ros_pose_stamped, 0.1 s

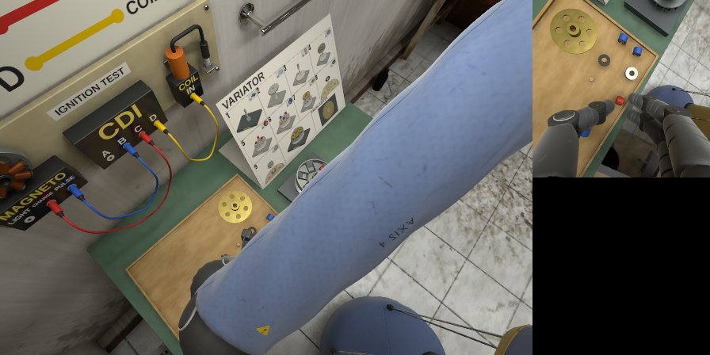R 679 103 82, -2 -26 -96, -90 -41 13, 20, tips 0 -22 176, 15 20 178, -15 20 178. Base. Camera 643 140 750, 22 -32 -92, -77 -64 4
pose: {position: {x: 0.6792, y: 0.1029, z: 0.0821}, orientation: {x: 0.838, y: -0.529, z: 0.060, w: 0.118}}
gripper: {position: 0.0199}
thumb: {thumb_x: 0.0000, thumb_y: -0.0221, thumb_z: 0.1763}
index: {index_x: 0.0152, index_y: 0.0204, index_z: 0.1781}
middle: {middle_x: -0.0152, middle_y: 0.0201, middle_z: 0.1779}
base: {forward: 0.0000, left: 0.0000, turn_left: 0.000}

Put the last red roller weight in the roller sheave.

pose: {position: {x: 0.6803, y: 0.0945, z: 0.0551}, orientation: {x: 0.835, y: -0.534, z: 0.058, w: 0.118}}
gripper: {position: 0.0206}
thumb: {thumb_x: 0.0000, thumb_y: -0.0226, thumb_z: 0.1765}
index: {index_x: 0.0152, index_y: 0.0203, index_z: 0.1782}
middle: {middle_x: -0.0152, middle_y: 0.0208, middle_z: 0.1781}
